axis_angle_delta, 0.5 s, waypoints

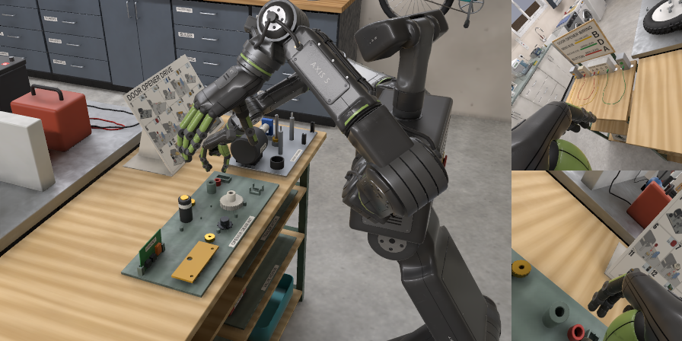R 589 -172 72, 1 0 -100, 100 9 1, 33, tips 15 23 124, 24 71 126, 6 71 126, -10 40 66, -21 39 60. L 272 417 507, 0 1 -100, -77 -64 0, 96, tips 15 12 123, 21 -106 124, 4 -106 125, -13 -107 122, -28 -104 102. Base. Camera -101 1146 939, 33 -79 -51, -92 -38 -1

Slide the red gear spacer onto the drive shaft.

right position: -0.3 -0.1 -4.3; rotation: 0.36 0.63 0.69 0.7; gripper: 3.3; thumb: 0.0 0.0 0.0; index: 0.0 0.0 0.0; middle: 0.0 0.0 0.0; ring: 0.0 0.0 0.0; little: 0.0 0.0 0.0
left position: 0.0 0.0 0.0
base: 0.0 0.0 0.0
